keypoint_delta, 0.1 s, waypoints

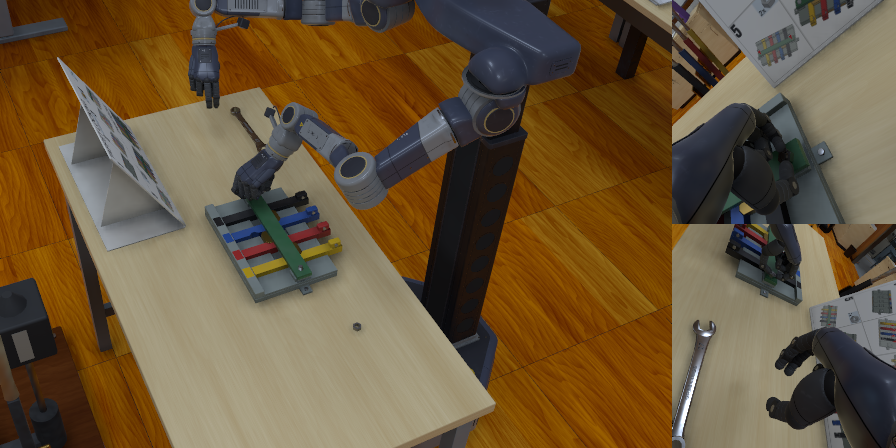R -251 1335 1846, 0 100 0, 10 0 -99, 35, tips 14 22 124, 24 71 125, 7 71 126, -10 40 66, -22 39 59. L -128 1418 1563, 0 100 0, 88 0 48, 5, tips 18 -32 106, 18 -60 108, 7 -44 70, -10 -41 62, -21 -39 56. Base. Camera 2307, 4 69 72, 100 -5 0

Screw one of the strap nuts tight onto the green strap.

R499500499500500505502501497t500500500i500499500m499499500r500500500l501501499 L496500498498500494504500503t503478488i505520487m500500499r499500499l500499499 B500500500
